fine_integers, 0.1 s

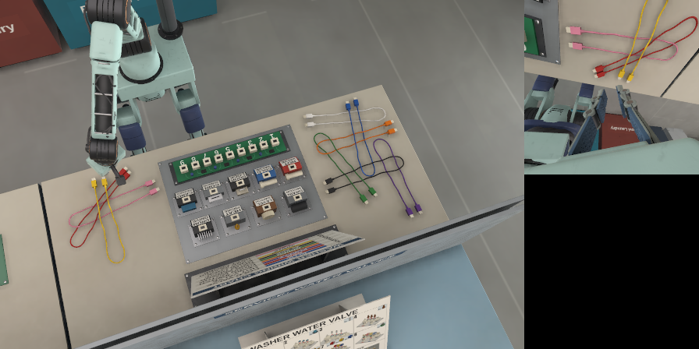R 347 -194 147, -27 -15 -95, 50 -87 -1, 24. Base. Camera 1037 26 1550, -33 15 -93, 34 94 3
34677,-19367,14735,29297,7818,-4616,2389,0,0,0

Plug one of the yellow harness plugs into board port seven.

34667,-19829,14987,29385,6948,-5245,2389,21,-10,5
